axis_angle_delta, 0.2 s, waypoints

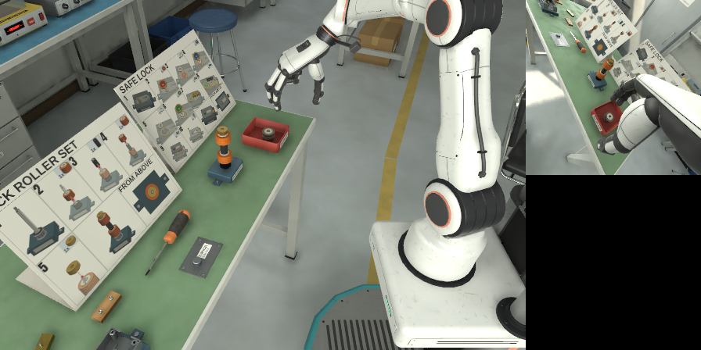R 357 -487 993, 0 0 -100, 98 19 0, 99, tips 21 6 177, 34 127 178, 9 126 178, -14 57 94, -30 56 84. Camera 463 539 1654, 0 -73 -69, -100 0 0

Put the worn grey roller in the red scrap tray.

done
